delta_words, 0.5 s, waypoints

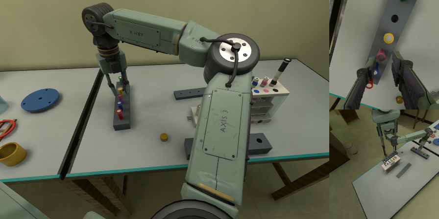R -176 372 470, 1 100 0, 85 0 52, 32. Base. Head 26 46. Camera 482, 0 72 69, 100 0 0

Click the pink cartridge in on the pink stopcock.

R left 10 down 3 near 1 cw 2 open 1
